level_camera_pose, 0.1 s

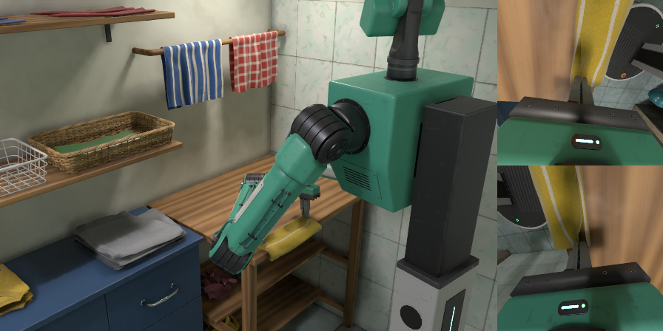R 213 865 1621, 7 100 -7, -72 10 68, 2. L 41 870 1438, 9 99 -7, 73 -11 -68, 2. Base. Camera 894, 0 38 92, 100 0 0
R553716655507600493428510568002 L510717610509599493573489432002 B500500500

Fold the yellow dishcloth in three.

R553716656507599493428510568000 L510718610509599493573489432000
